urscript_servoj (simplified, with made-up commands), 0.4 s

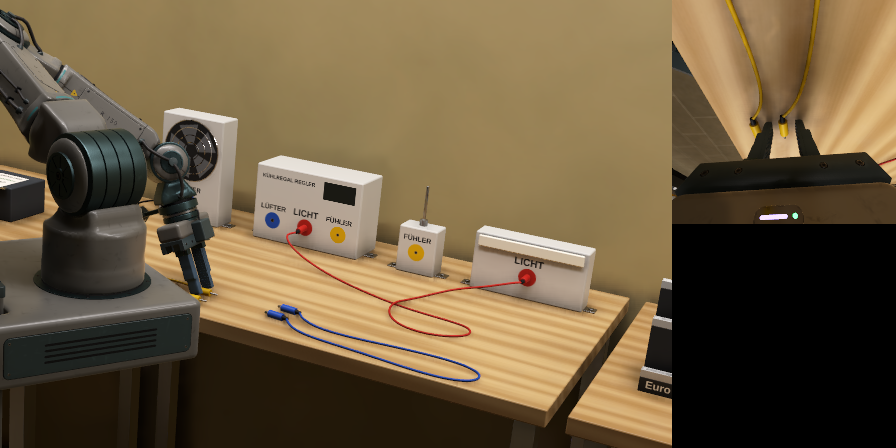R joints -101 68 -63 128 68 39 48, 356 216 17, 20 -32 -93, 83 56 -1, 32. Torso joints 544. Base. Camera -555 -1428 684, 56 78 -27, 82 -56 9
servoj([-1.7568, 1.1905, -1.0996, 2.2412, 1.1843, 0.6849, 0.8370])
rq_move(182)
set_torso([0.544])
set_base([0.000, 0.000, 0.0000])

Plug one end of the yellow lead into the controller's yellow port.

servoj([-1.7544, 1.1928, -1.0946, 2.2396, 1.1883, 0.6820, 0.8361])
rq_move(255)
